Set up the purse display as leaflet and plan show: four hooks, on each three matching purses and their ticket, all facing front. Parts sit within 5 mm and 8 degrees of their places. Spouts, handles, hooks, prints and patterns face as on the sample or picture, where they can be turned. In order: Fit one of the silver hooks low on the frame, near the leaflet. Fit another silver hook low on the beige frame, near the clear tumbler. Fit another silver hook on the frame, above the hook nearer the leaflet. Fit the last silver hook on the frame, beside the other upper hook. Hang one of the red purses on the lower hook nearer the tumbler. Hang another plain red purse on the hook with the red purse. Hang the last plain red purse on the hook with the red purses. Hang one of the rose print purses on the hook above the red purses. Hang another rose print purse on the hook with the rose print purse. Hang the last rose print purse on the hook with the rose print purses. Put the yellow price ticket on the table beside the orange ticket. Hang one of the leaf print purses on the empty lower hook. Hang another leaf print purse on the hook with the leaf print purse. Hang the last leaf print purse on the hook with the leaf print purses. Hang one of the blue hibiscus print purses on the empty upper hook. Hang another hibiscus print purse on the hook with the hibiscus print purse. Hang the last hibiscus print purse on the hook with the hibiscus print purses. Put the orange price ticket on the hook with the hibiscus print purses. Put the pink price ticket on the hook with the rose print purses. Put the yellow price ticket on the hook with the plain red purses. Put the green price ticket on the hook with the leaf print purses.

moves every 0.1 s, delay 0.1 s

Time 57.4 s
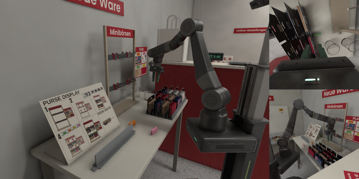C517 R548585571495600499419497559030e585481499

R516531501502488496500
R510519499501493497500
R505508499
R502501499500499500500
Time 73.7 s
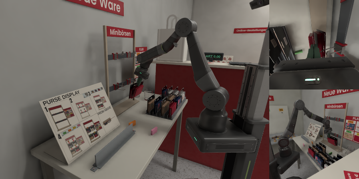C517 R508586559471595515417467545001e575481490

R495500502
R493501503
R492501503
R491501503
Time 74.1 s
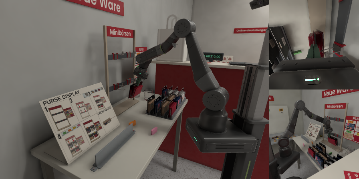C517 R505586561471595515417467545001e573482491

R492502504
R492503504
R493504504
R493504503
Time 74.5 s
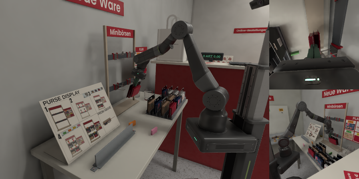C517 R501588563471595515417468546001e570485494

R492503503
R493503503
R495501502
R497499501
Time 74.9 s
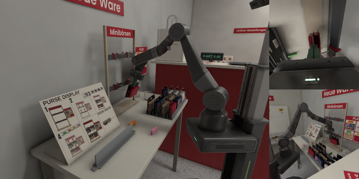C517 R497590565471595515417468546001e567487495

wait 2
R501499499
hold
R501500499500500500513
hold
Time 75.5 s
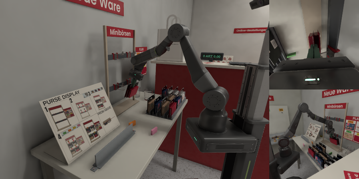C517 R497590565471595515417467546001e566487495

hold
hold
hold
hold
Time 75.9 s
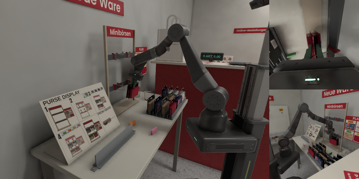C517 R497590565471595515417468546014e566487496

hold
hold
R501495497
R502491495
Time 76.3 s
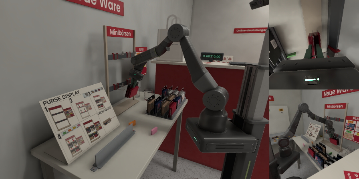C517 R497589565471595515417468546014e567487495

R502485491
R504481487
R510482484
R517486483500500499516
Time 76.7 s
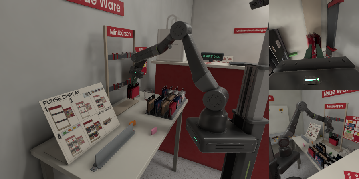C517 R499583560471595515417467545014e571483491

R527494480499500498500
R536501477498500496500
R542506475497500495500
R544508473497500495500
